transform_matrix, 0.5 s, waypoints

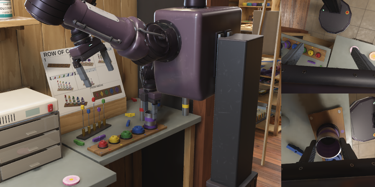R 412 -234 75, 0 -1 -100, -97 23 0, 52. L 297 199 370, -26 -27 -93, -8 96 -26, 110. Base. Camera -532 1008 654, 60 -75 -29, -78 -63 -1
right matrix: -0.225 -0.974 -0.001 0.412 -0.974 0.225 -0.007 -0.234 0.007 0.000 -1.000 0.075; gripper: 0.052
left matrix: -0.964 -0.077 -0.256 0.297 -0.005 0.962 -0.273 0.199 0.267 -0.262 -0.928 0.370; gripper: 0.110
base: 0.000 0.000 0.000

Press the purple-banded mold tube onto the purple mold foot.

right matrix: -0.226 -0.974 -0.001 0.411 -0.974 0.226 -0.006 -0.233 0.006 -0.001 -1.000 0.065; gripper: 0.042
left matrix: -0.964 -0.077 -0.256 0.297 -0.005 0.962 -0.272 0.200 0.267 -0.261 -0.928 0.370
